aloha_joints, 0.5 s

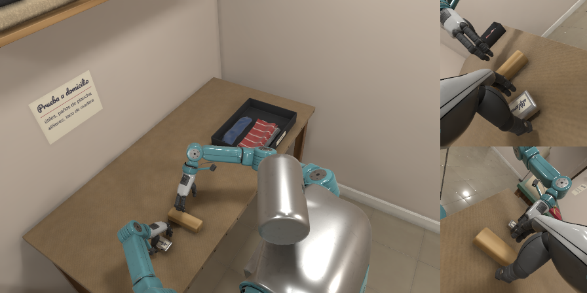R joints 75 26 -58 69 93 -80 -57, 565 -110 908, 0 0 -100, -3 100 0, 72, tips 15 3 124, 21 90 125, 4 90 126. L joints 69 16 -56 59 84 -73 -59, 576 65 835, 0 0 -100, -3 100 0, 71, tips 15 -4 125, 22 -90 126, 4 -90 126. Torso joints 268. Base. Camera -65 503 2006, 43 -60 -68, -84 -54 -6
[1.199, 0.280, -0.974, 1.030, 1.461, -1.280, -1.037, 0.74, 0.015, -0.004, 0.125, 0.022, -0.090, 0.126, 0.004, -0.090, 0.126, 1.311, 0.448, -1.006, 1.200, 1.623, -1.397, -0.997, 0.75, 0.015, 0.003, 0.124, 0.021, 0.090, 0.125, 0.004, 0.090, 0.126, 0.268, 0.000, 0.000, 0.000]

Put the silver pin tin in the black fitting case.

[1.178, 0.266, -0.975, 0.993, 1.454, -1.257, -1.071, 0.74, 0.016, -0.004, 0.125, 0.022, -0.090, 0.126, 0.004, -0.090, 0.126, 1.316, 0.441, -1.010, 1.189, 1.622, -1.408, -1.006, 0.77, 0.015, 0.002, 0.124, 0.021, 0.091, 0.125, 0.005, 0.091, 0.126, 0.268, 0.000, 0.000, 0.000]
